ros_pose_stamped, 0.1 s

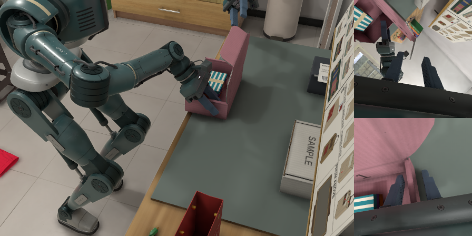R 553 -101 52, 68 2 -73, 1 -100 -2, 34. L 551 134 220, 26 -94 -24, 54 -7 84, 36. Base. Camera 754 -1030 851, -25 70 -67, 94 33 0
right_pose: {position: {x: 0.5527, y: -0.1007, z: 0.0522}, orientation: {x: -0.931, y: -0.002, z: -0.365, w: 0.009}}
right_gripper: {position: 0.0341}
left_pose: {position: {x: 0.5506, y: 0.1340, z: 0.2201}, orientation: {x: 0.727, y: 0.304, z: -0.077, w: 0.612}}
left_gripper: {position: 0.0358}
base: {forward: 0.0000, left: 0.0000, turn_left: 0.000}

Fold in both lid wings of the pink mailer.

right_pose: {position: {x: 0.5353, y: -0.1033, z: 0.0859}, orientation: {x: -0.948, y: 0.007, z: -0.318, w: 0.031}}
left_pose: {position: {x: 0.5565, y: 0.1376, z: 0.2176}, orientation: {x: 0.810, y: 0.162, z: -0.004, w: 0.564}}
left_gripper: {position: 0.0403}
base: {forward: 0.0001, left: -0.0001, turn_left: 0.000}
